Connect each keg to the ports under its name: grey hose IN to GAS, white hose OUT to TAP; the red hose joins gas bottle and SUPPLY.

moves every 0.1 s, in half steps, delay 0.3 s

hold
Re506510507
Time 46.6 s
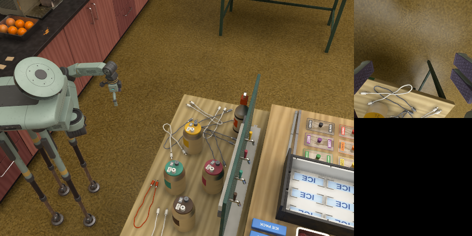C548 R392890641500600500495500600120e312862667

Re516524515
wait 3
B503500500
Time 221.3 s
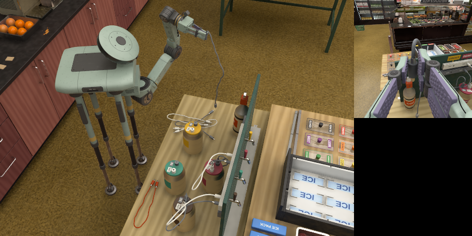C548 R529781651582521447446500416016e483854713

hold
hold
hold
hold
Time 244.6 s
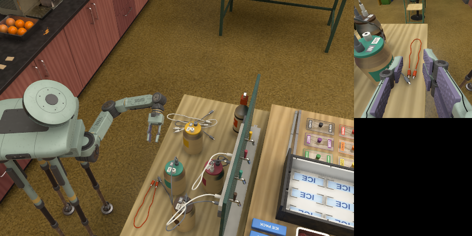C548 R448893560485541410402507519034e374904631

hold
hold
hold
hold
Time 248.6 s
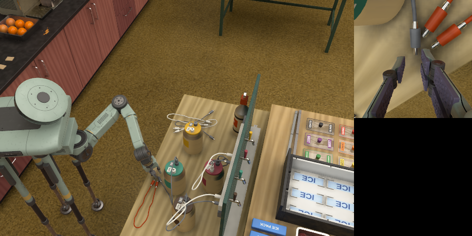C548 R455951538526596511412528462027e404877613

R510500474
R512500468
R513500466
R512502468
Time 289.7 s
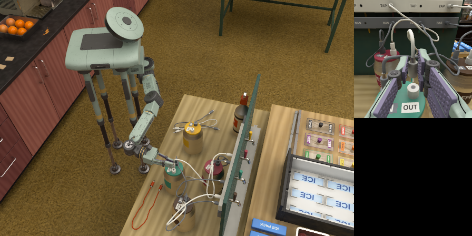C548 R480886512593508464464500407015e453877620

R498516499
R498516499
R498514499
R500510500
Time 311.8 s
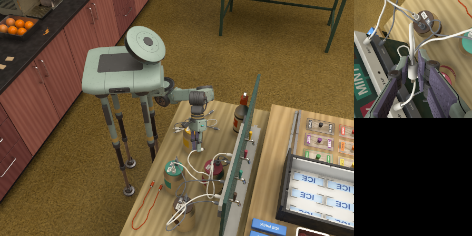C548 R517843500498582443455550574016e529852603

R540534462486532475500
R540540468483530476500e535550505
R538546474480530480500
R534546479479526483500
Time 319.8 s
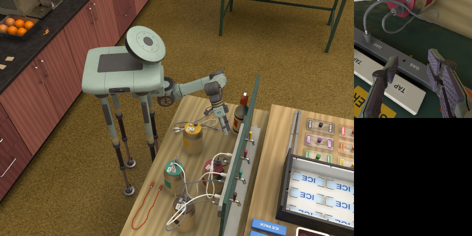C548 R556872554530583453513545588050e554869657

R498578578516504502500e487512585
R496578582516506502500
R494576583518506503500
R492576583518506505500
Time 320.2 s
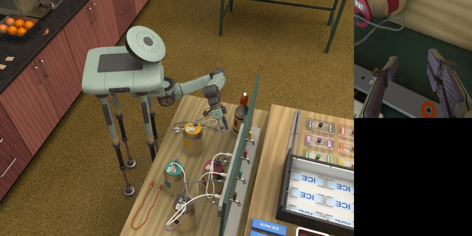C548 R556889571530588463514534593050e553876673

R491574584516508504500
R491570584516508504500e466516579
R489570586517508506500e459508581
R486566587517508506500e462528571
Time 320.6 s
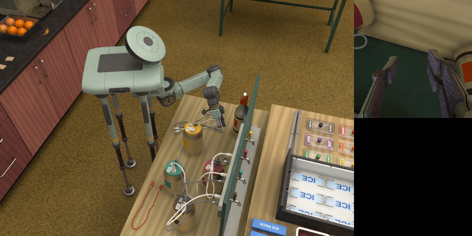C548 R554906589527592472519524595050e550885688

R486566587517510506500e463542563
R486564587518510509500
R484562588518510509500e446516567
R484556582516508508500e442496561
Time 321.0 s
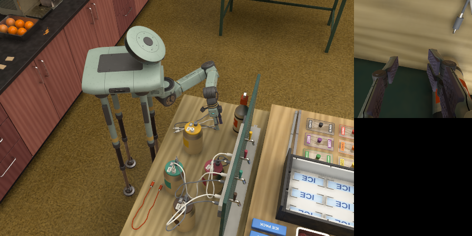C548 R551921608522596481524513596050e541890705

R484548569514508508500e451500550
R488536549511506504500
R492528533509504504500
R496514516506502502500
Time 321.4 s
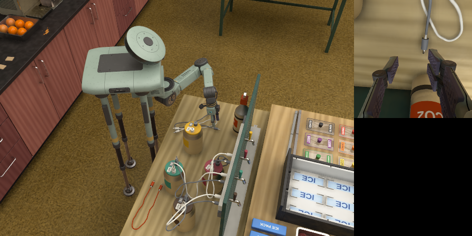C548 R548933625515598491530504595050e529893718

hold
hold
hold
R505518498504500506477
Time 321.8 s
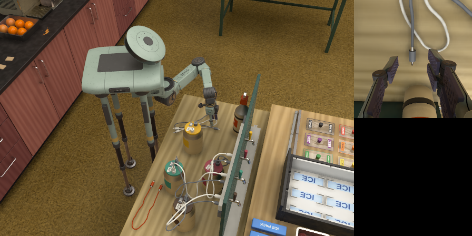C548 R546937630513599495532501595050e527894721

R508536497506500513500
R507548494504500512500
R504552495502500507500
R503544497501500503500
R503530499
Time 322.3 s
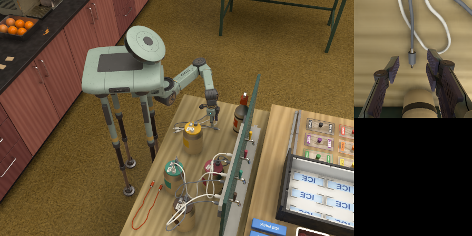C548 R547942629507600498532500595039e530897718

R500516500
R500508500
R500504500
hold
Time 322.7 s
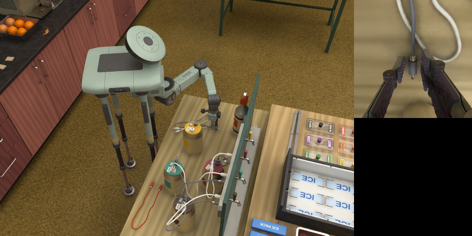C548 R548951629505600498532500595027e530900718

hold
R500500500500500500473
hold
hold
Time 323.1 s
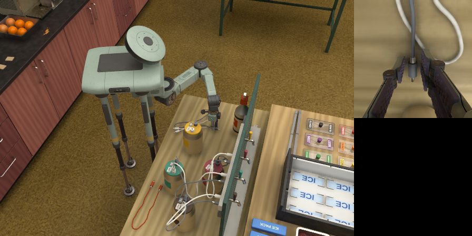C548 R548952629505600498532500595027e530900718

hold
hold
hold
hold
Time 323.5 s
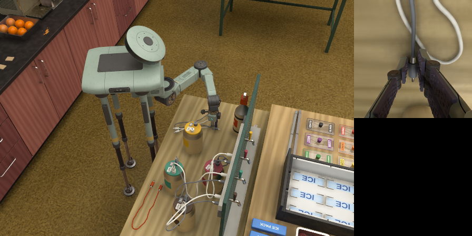C548 R548952629505600498532500595016e530900718

hold
R500488500
R499472502
R490452509501496503500
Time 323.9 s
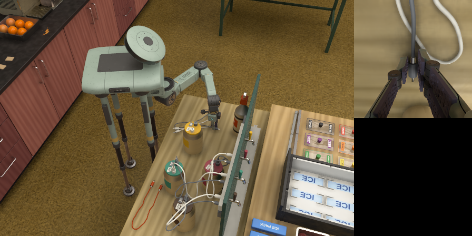C548 R548952629505600498532500595016e530900718

R478438517502490505500
R467430524506474513500e481424510
R458432525507460522500e478416507
R459436523506450528500e477438509
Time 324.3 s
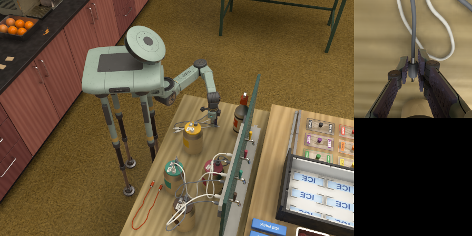C548 R546942631504600499529500596016e529895719

R465442519504446529500e477458510
R469446514499444530500
R470444510497444529500
R476442506494444528500
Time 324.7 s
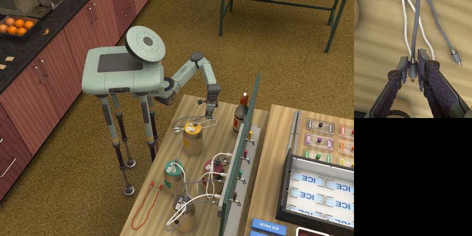C548 R537928635486599501495498600015e524881721

R480442501490444526500
R487440499486444527500e451488526
R497438501483444523500
R523440517482448519500
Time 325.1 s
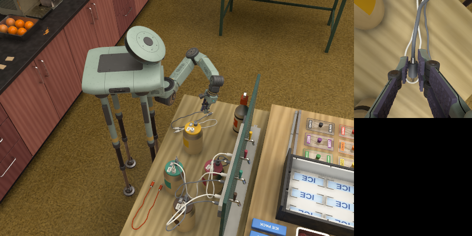C548 R532915637469594487455497589015e516877726

R548444536481452516500
R559450542480456514500
R554458538483462511500e466510517
R541468526487472506500e475500510
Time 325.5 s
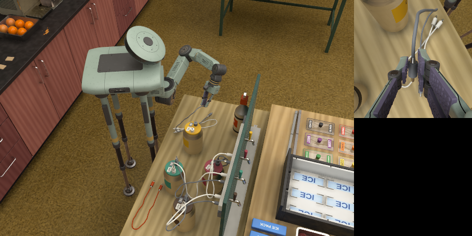C548 R536902640465585461424499565015e504877732

R530478518490482503500
R516490508
hold
R500500500500500500500
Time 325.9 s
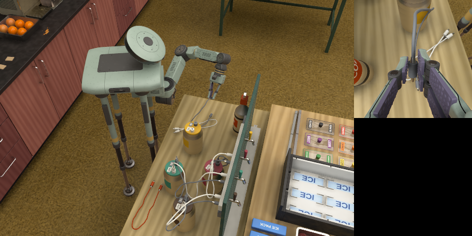C548 R546895647471579445411500546015e498878735

R500500500
hold
B494496500
B485489500
B475482500
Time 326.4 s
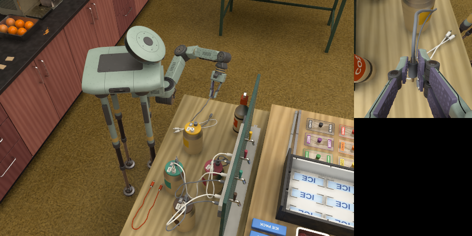C548 R546894647472578444411500546015e498878735

B467475500
B459469500
B453465500
B450462500
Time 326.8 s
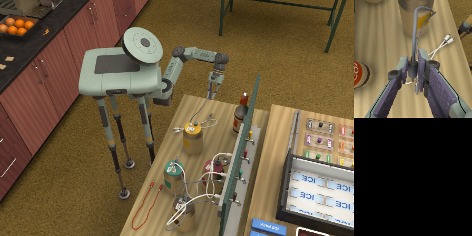C548 R539894641472578444411500546015e489878727

B450462500
B451463500
B455466500
B461471500
